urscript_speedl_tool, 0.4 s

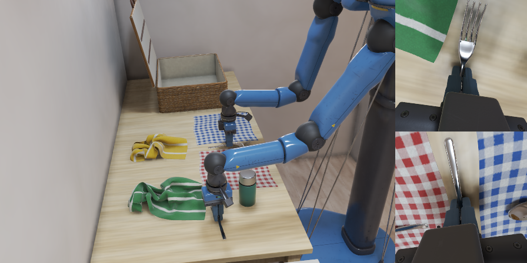R 88 908 1392, 0 100 0, -10 0 100, 7. L 15 907 934, 0 100 0, 98 0 19, 7. Base. Camera 926, -3 52 86, 100 6 0

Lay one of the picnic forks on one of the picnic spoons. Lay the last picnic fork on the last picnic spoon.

speedl(in_tool([0.001, 0.001, -0.054, 0.00, 0.00, -0.01]), a=5) # right
rq_move(241) # right
speedl(in_tool([0.007, 0.003, -0.051, 0.00, 0.00, 0.00]), a=5) # left
rq_move(242) # left
set_base([0.000, 0.000, 0.000])
